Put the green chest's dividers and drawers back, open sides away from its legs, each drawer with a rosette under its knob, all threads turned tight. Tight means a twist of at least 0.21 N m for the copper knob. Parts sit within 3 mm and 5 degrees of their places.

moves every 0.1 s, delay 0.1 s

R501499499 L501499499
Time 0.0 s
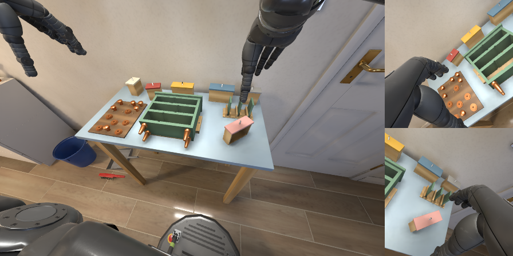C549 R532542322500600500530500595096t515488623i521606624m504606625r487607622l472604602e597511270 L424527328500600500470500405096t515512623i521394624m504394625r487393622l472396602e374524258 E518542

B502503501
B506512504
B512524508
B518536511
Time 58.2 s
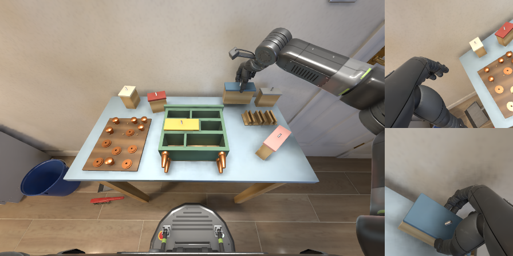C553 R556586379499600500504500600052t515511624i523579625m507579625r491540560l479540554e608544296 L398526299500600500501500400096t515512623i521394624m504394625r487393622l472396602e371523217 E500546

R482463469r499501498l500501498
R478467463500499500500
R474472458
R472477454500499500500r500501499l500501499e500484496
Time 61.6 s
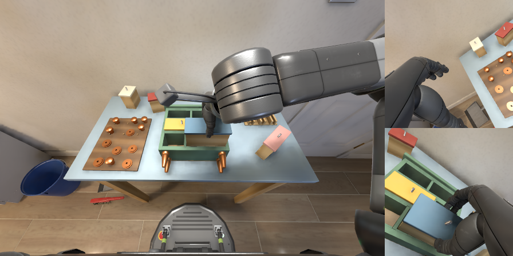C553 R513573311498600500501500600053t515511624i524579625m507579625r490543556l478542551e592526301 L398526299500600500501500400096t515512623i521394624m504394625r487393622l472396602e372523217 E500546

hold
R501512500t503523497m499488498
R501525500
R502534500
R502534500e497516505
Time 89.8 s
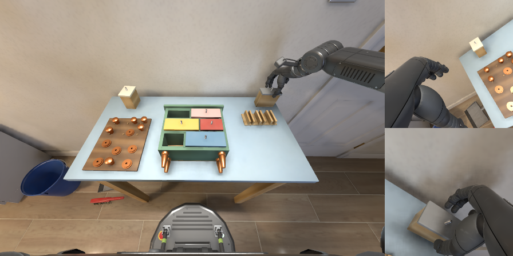C553 R595595380500600500501500600059t515510624i524584625m506583625r490540566l479539560e620534282 L398526299500600500501500400096t515512623i521394624m504394625r487393622l472396602e371523217 E500546

hold
R500498499
Rt500505500i500495500m500495500
hold
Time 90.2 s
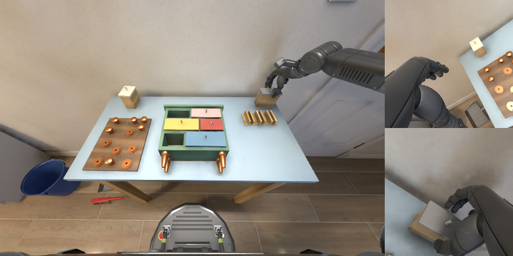C553 R595595380500600500500500600059t515510624i524584625m506583625r490540566l479539560e620534282 L398526299500600500501500400096t515512623i521394624m504394625r487393622l472396602e371523217 E500546

Rt500505500i500495500m500495500
Rt500504500i500495500m500495500
Rt500504500i500495500m500495500
Rt500504500i500495500m500495500
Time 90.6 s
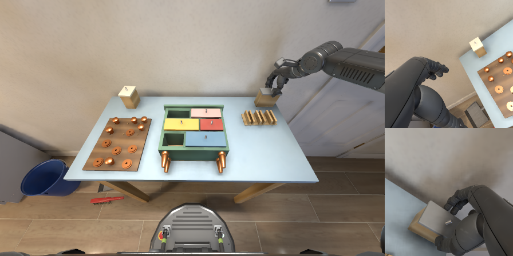C553 R595595380500600500500500600047t515515624i524578625m506577625r490540566l479539560e620534282 L398526299500600500501500400096t515512623i521394624m504394625r487393622l472396602e371523217 E500546

Rt500499500i500495500m501500500
Rt500505499i500498499m500498499
Rt501514498i499495499m500495498r500500497l500500498
Rt502522495i499492498m499491497
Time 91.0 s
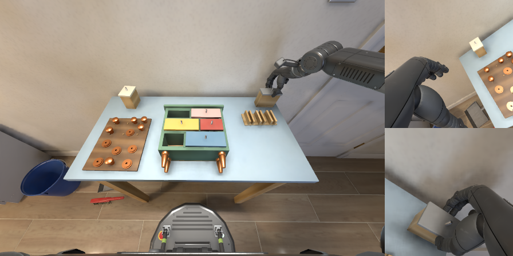C553 R595595380500600500500500600044t515515624i524574625m507575625r490540566l479539560e620534282 L398526299500600500501500400096t515512623i521394624m504394625r487393622l472396602e371523217 E500546

R500494499t502522495i499491498m500490497r500500497l501500497
R500486499t501522495i499489498m500489497r500500497l501501497
R497475499t501521496r500500497
R493465497r500500497l500500498
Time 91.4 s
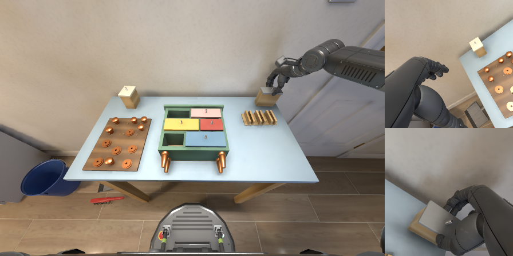C553 R595593380500600500500500600041t516519624i524574625m507574625r490540562l479539556e620533282 L398526299500600500501500400096t515512623i521394624m504394625r487393622l472396602e371523217 E500546

R486460494r500500497l500500498
R478461491e496481496
R469466488r500501497l500501498e493478498
R461469486
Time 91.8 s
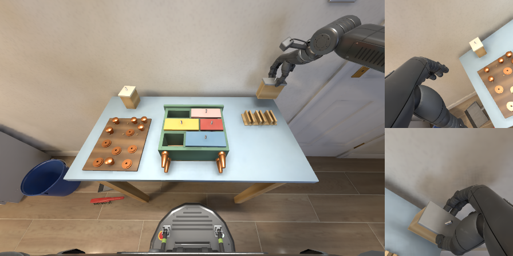C553 R589578378500600500500500600041t515518624i524574625m507574625r490540559l479540554e619528281 L398526299500600500501500400096t515512623i521394624m504394625r487393622l472396602e371523217 E500546

R456474483
R453478482r500501499l500501499
R450481481e486482504
R448484481e483481506
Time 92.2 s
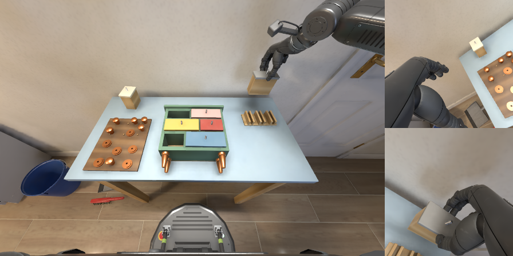C553 R572568372500600500501500600041t515518624i524574625m507574625r490541557l479541552e616520281 L398526299500600500501500400096t515512623i521394624m504394625r487393622l472396602e371523218 E500546

R447488481r499501499l500501499e480480507
R447489481
R448492480
R449493480
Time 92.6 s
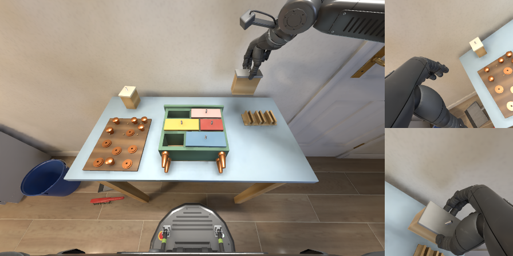C553 R551563364500600500501500600041t515518624i524574625m507574625r490542556l478542551e608512284 L398526299500600500501500400096t515512623i521394624m504394625r487393622l472396602e371523218 E500546

R448494480e471483510
R448495480500499501500e468483510
R448496480e466485510
R448497480e462487511
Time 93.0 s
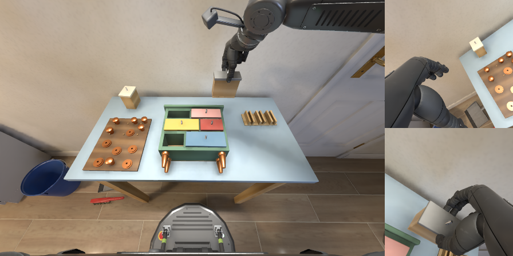C553 R529560356500600500500500600041t515518624i524574625m507574625r490542556l478542551e597506288 L398526299500600500501500400096t515512623i521394624m504394625r487393622l472396602e371523218 E500546

R448497481e461487509
R449498481e459489508
R450499481e458491507
R453500482e458493506
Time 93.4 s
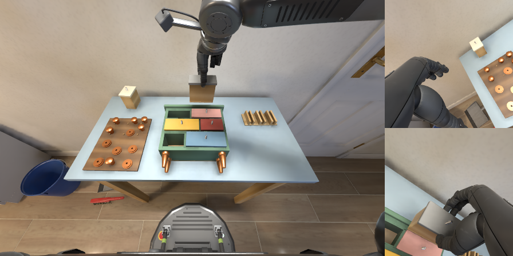C553 R507560347500600500500500600041t515518624i524574625m507574625r490542556l478542551e581500291 L398526299500600500501500400096t515512623i521394624m504394625r487393622l472396602e372523217 E500546

R460504484
R470512488
R483518493
R493520497
